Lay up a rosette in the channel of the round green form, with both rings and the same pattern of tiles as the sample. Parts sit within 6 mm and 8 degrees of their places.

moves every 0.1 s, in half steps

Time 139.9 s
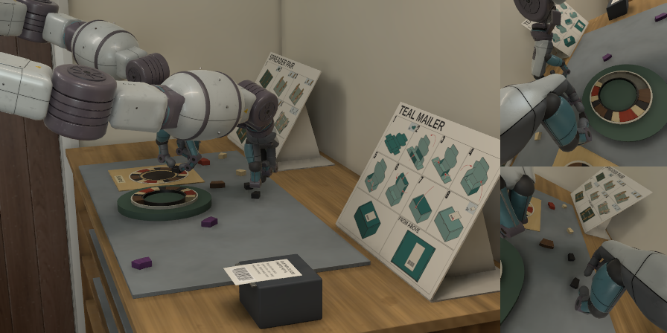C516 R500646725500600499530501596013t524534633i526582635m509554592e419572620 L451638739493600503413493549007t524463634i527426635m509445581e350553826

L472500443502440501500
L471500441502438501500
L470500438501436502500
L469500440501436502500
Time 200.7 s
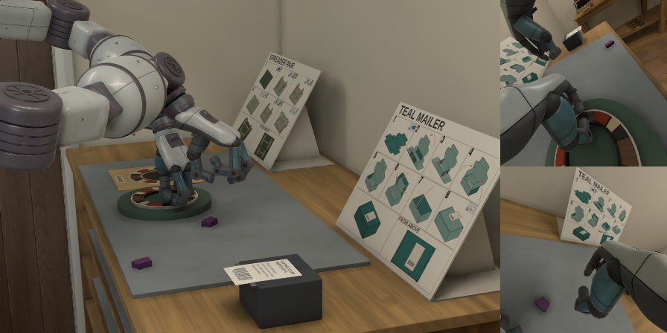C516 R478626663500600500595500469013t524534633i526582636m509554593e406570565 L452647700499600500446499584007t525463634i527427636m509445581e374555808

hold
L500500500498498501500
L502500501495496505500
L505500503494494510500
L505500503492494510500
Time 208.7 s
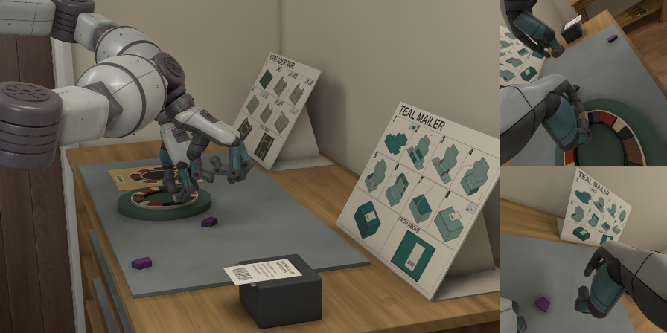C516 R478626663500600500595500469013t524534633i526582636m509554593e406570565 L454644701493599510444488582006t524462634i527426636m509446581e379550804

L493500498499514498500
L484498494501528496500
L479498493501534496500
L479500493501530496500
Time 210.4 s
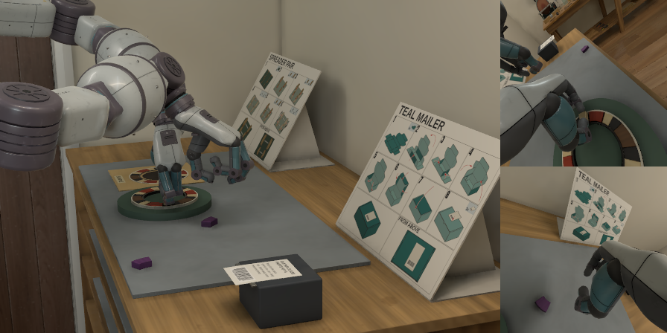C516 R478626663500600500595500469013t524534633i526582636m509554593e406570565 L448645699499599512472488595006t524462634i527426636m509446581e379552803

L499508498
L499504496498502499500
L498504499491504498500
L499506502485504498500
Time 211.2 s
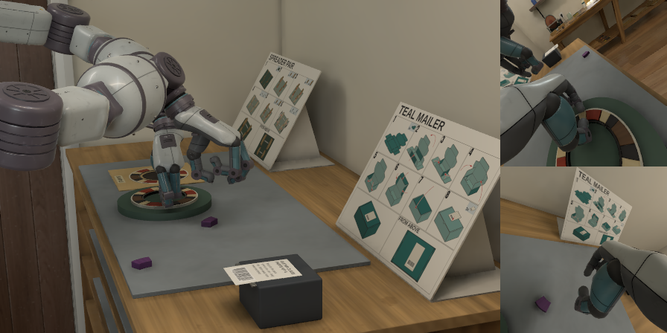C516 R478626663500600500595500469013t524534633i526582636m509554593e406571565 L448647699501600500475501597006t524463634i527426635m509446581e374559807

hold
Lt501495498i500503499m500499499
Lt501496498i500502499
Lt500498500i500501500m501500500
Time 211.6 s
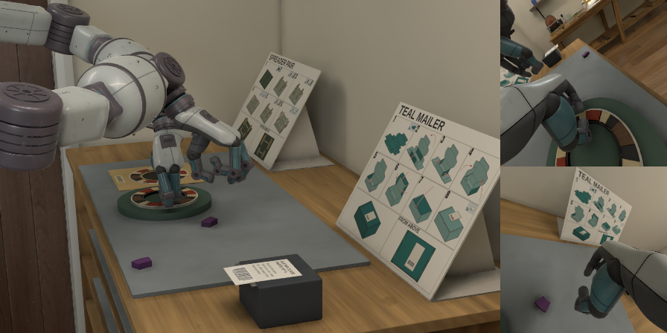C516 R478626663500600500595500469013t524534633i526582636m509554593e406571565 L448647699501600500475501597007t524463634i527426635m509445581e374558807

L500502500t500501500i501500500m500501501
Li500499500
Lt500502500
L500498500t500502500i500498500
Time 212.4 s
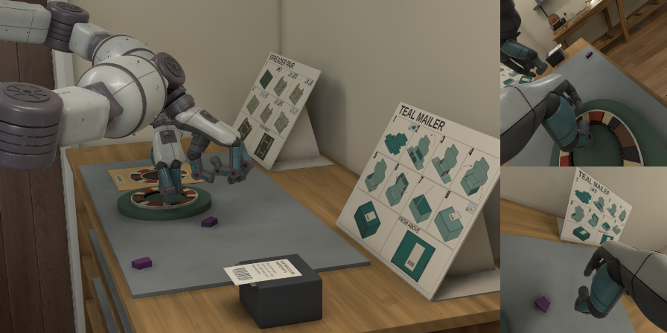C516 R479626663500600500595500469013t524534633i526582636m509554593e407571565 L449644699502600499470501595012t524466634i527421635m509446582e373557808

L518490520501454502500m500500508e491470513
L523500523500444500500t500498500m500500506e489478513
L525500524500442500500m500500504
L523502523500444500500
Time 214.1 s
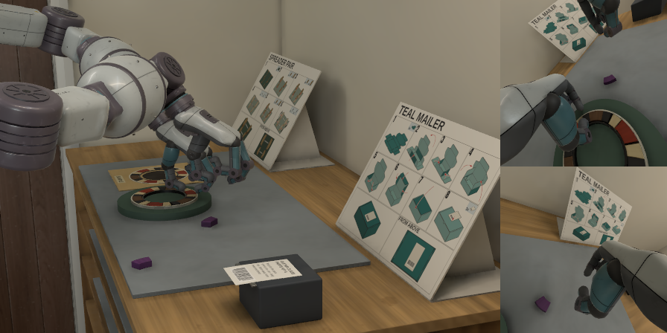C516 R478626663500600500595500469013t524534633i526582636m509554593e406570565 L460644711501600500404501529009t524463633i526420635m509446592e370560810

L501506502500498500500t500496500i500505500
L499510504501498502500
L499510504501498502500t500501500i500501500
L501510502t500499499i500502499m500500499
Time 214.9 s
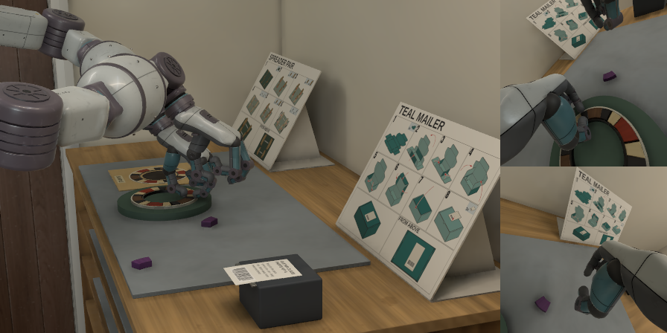C516 R478626663500600500595500469013t524534633i526582636m509554593e406570565 L460647711500600500404500528003t524459633i527426635m509446592e370562810

L500506500t500499500i500499500
L500500500
hold
hold
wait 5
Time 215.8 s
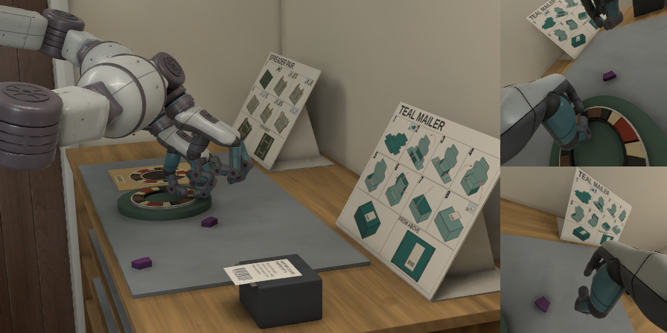C516 R478626663500600500595500469013t524534633i526582636m509554593e406571565 L460647711500600500404500528003t524458633i527425635m509445593e370562810

L500502500
L500504500499500498500
hold
hold
hold
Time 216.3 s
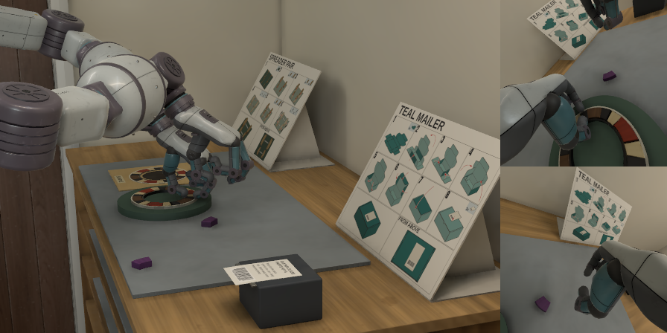C516 R478626663500600500595500469013t524534633i526582636m509554593e406571565 L460647711501600500404501528002t524458633i527425635m509445593e369563810

L499504498500502500500t500501501
L499502498500504500500
L499502498
L499502498500504500500
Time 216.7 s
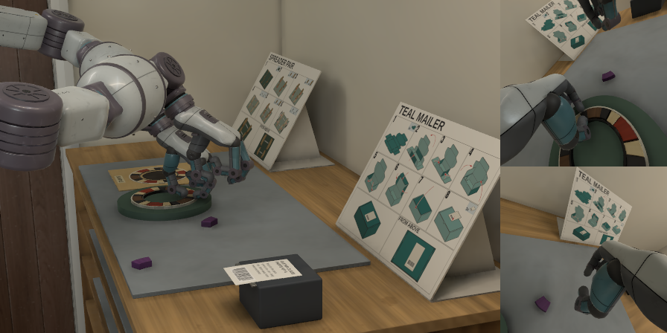C516 R478626663500600500595500469013t524534633i526582636m509554593e406571565 L460647711501600500404501529002t524458633i527425635m509445593e369563810

L499504498500504500500
L499502498500506500500t500501502
L499502498
L499502498498504501500
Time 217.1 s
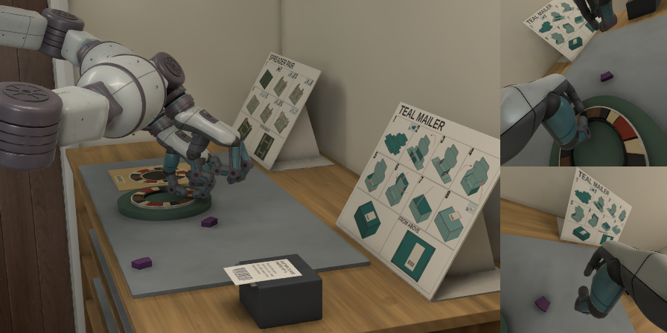C516 R478626663500600500595500469013t524534633i526582636m509554593e406571565 L460647711501600500405501532002t524458633i527425635m509445593e369562810

L499504496499504502500t501502501
L499504498501504502500
L499504498500504500500
hold
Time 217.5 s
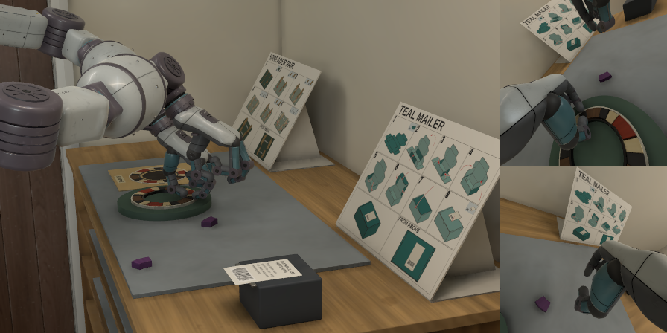C516 R478626663500600500595500469013t524534633i526582636m509554593e406571565 L460647710500600500406500535003t524458633i527425635m509445593e370562810

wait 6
Lt501501502
hold
hold
hold
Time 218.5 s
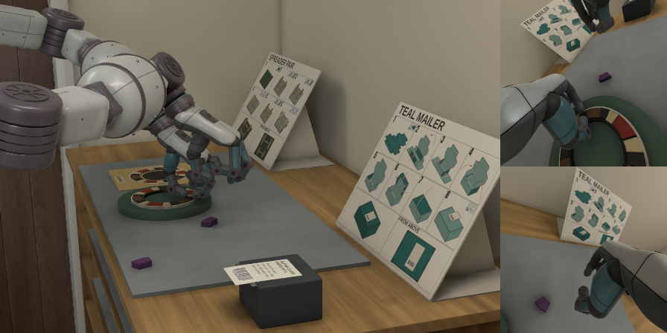C516 R478626663500600500595500469013t524534633i526582636m509554593e406570565 L460647710500600500406500535002t525458634i527425635m509445593e370562810

Lt500502501
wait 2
L500486500t500505501i500498500
L501464502t500509502i499494500
L504420507t500511500i499491500
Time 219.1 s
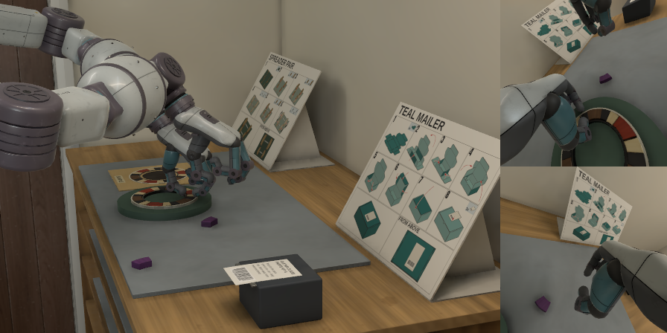C516 R478626663500600500595500469013t524534633i526582636m509554593e406571565 L460644710500600500406500535008t524462634i527423635m509445593e369561811

L505394517t500509499i499491500e493442519
L511408532t500505498i499494500e489444520
L516444543
L517458545
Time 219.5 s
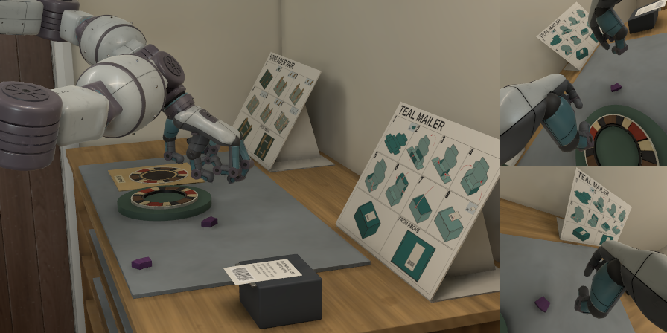C516 R478626663500600500595500469013t524534633i526582636m509554593e406570565 L462627716500600500406500535021t524471633i525414635m509445593e367551815

L516444537
L511446526
L504466515
L502486506502500501500
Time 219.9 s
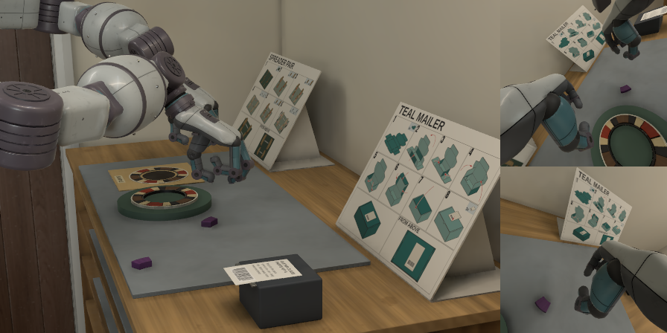C516 R478626663500600500595500469013t524534633i526582636m509554593e406570565 L464618721500600499406500535021t524471633i525414635m509445593e364547818

hold
hold
hold
hold
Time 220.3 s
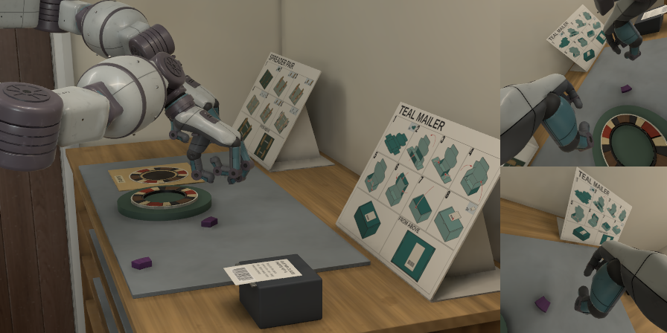C516 R479626663500600500595500469013t524534633i526582636m509554593e406571565 L464618722500600501406500535021t524471633i525414635m509445593e364546817

hold
hold
hold
hold
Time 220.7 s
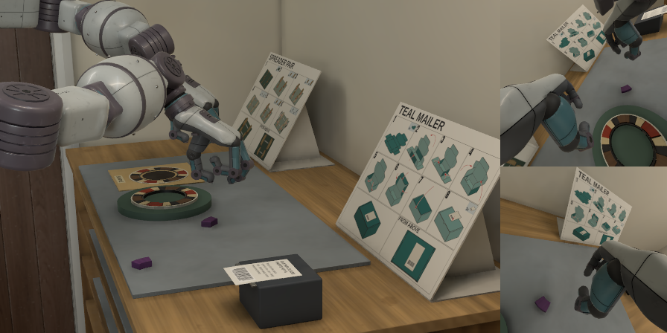C516 R478626663500600500595500469013t524534633i526582636m509554593e406570565 L464617722500600501406500535021t524471633i525414635m509445593e364546817

hold
hold
hold
hold
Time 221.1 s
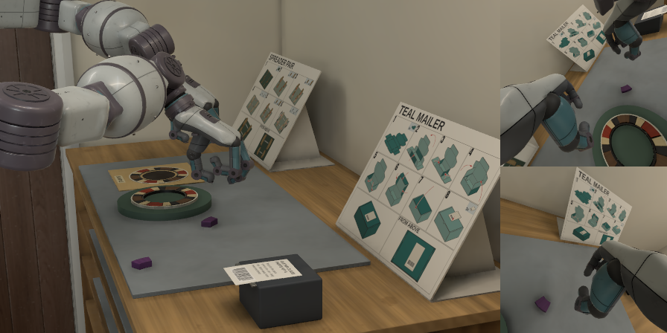C516 R478626663500600500595500469013t524534633i526582636m509554593e406570565 L464618722500600501406500535021t524471633i525414635m509445593e364546817

done
